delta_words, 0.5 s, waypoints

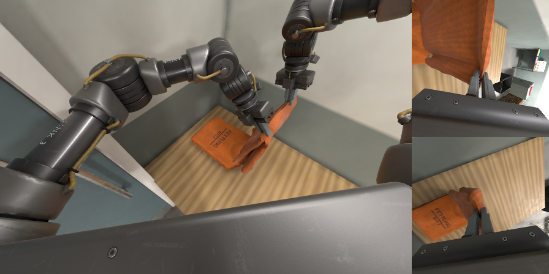R 339 396 441, 24 95 -20, 62 -30 -72, 7. L 207 398 288, 61 75 -28, 49 -62 -61, 7. Base. Head -8 56. Camera 829, 0 83 56, 100 0 0

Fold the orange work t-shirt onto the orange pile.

R left 1 away 2 tipaway 0 close 1 L left 1 away 1 tipaway 0 close 3 B501500500 E501500
